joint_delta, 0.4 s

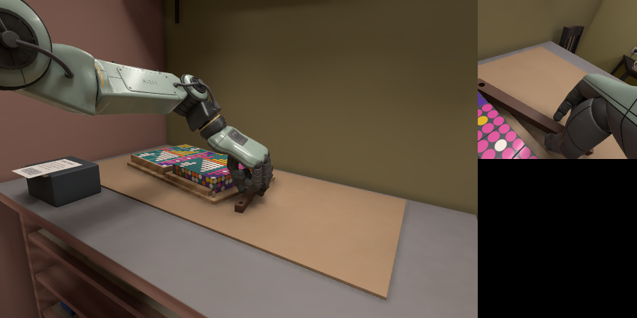R joints 15 9 75 -40 -70 97, 558 -254 35, 24 -7 -97, -14 -99 4, 13, tips 20 33 148, 20 79 150, 8 52 89, -13 48 80. Torso joints 820. Base. Camera -70 -377 296, 93 23 -28, 25 -97 4

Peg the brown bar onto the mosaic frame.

R501494515504409416501t500500500i500500500m500500499r500500500 B500500500
